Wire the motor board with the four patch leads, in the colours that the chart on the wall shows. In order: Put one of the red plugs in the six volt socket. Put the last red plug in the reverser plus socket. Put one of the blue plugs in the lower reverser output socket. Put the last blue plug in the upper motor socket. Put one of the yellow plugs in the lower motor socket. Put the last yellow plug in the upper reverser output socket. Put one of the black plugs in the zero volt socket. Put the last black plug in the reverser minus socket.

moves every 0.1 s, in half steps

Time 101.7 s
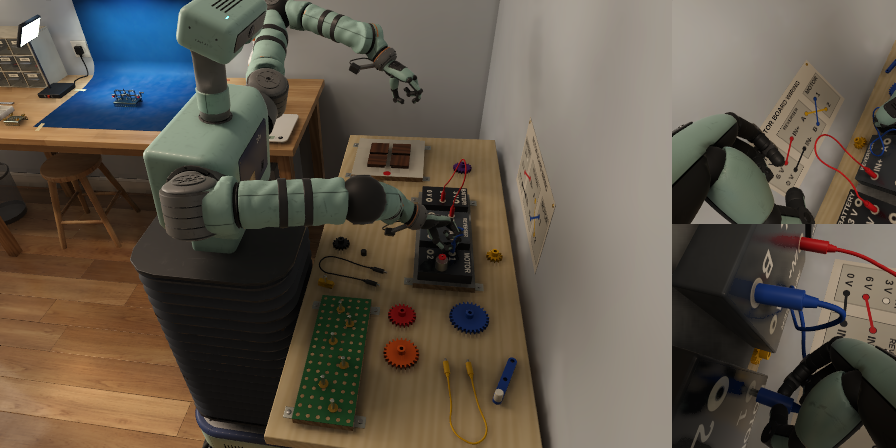C540 R562709466551561440579495562001t513528590i515547591m506537553e503635423 L539646539523596481426529561014t514479591i514441592m505464563e451602600

R493512496506500493500t505524483i506477481
R491518494511500488500
R489520494511500486500t506524483i506476480
R489522494513500484500
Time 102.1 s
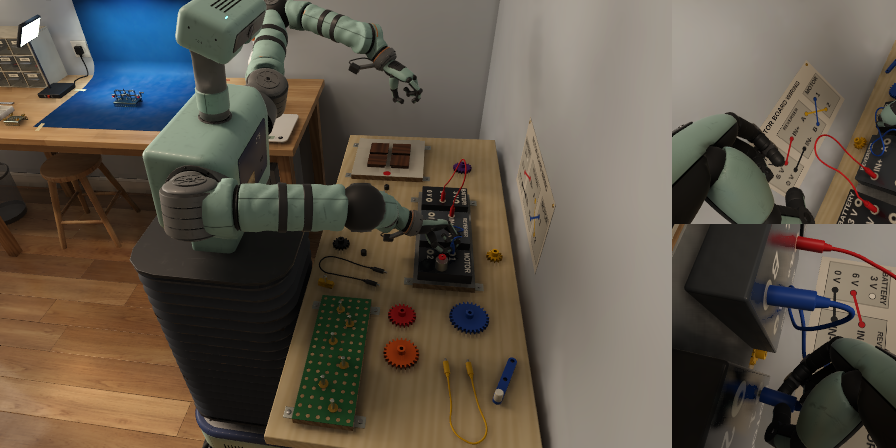C540 R562711466556560444578484561000t512530589i515548592m506538553e503639421 L539646539523596481426529561014t514479591i514441592m505464563e451602600

R491524494513500484500m500500499
R489526492513498486500
R491522492508498491500
hold
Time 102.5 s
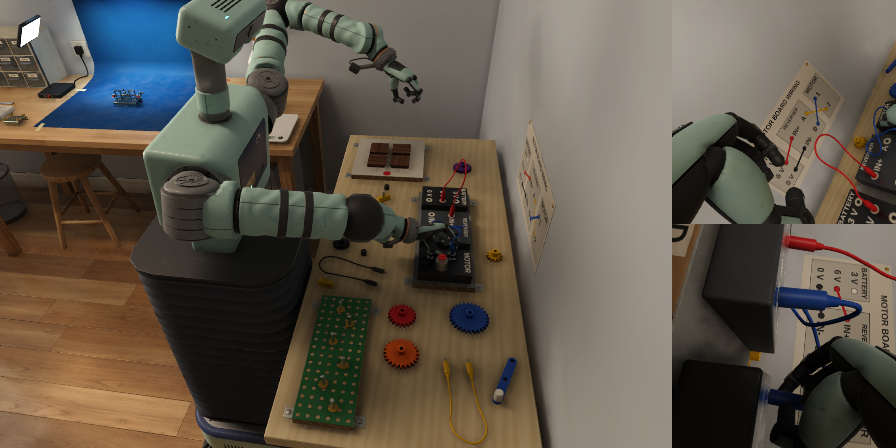C540 R562713466563558449575470559000t509532588i515549593m506538552e503643419 L539646539523596481426529561014t514479591i514441592m505464563e452602600

R493508496494500509500t509521486i507473478
R495502497489500516500
R495502497
hold
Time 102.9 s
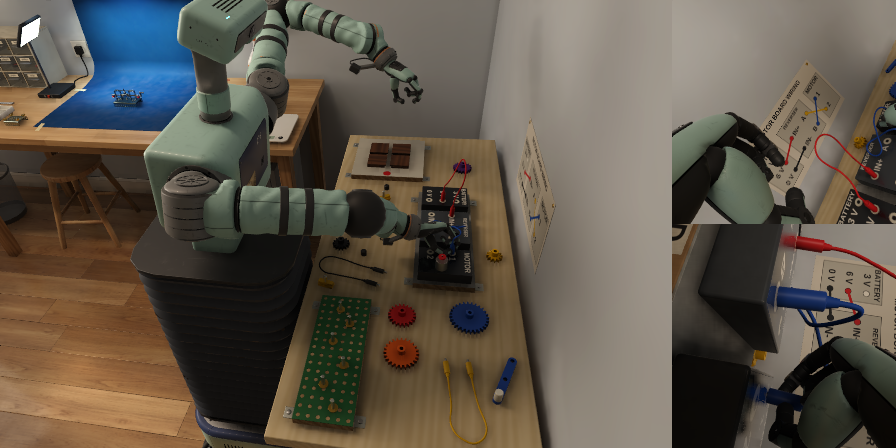C540 R562712466559560446577478560000t510532588i515549593m506538552e503641420 L540646539523596481426529561014t514479591i514441592m505464563e451602600

R495504497
hold
Rt507521486i506475480
R498498500t507519488i506476482
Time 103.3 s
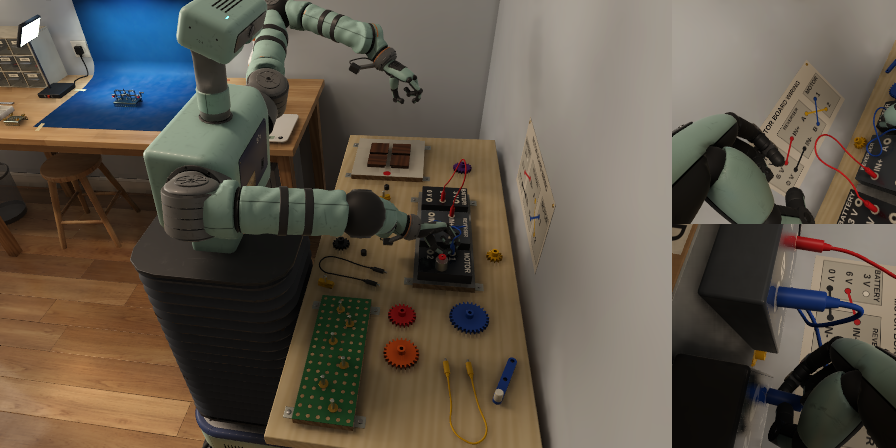C540 R562712466559560446577478560000t510532589i515549593m506538552e503641420 L539646539523596481426529561014t514479591i514441592m505464563e451602600

R502494502t507517490i505477484e500492510
R502494502i505479485
R498498500t506516490i504482488
R496506497t506513493i503486492
